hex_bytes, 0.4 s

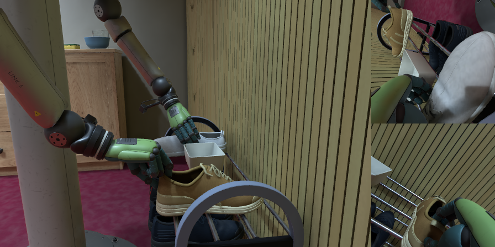R -63 259 571, 39 91 13, 91 -41 10, 5, tips 16 37 123, 23 60 125, 7 55 125, -10 43 56, -22 42 51. L 7 284 962, 51 84 17, -7 -15 99, 67, tips 15 -5 125, 21 -88 125, 4 -87 125, -13 -88 122, -27 -86 110. Camera 727, 0 22 97, 100 2 0

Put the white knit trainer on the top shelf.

800800800800800800DE47FC7C88047FD83A8017FF84F80880080080080080080080080080080080080053980182B8008007D78008018518018018588007FE845803
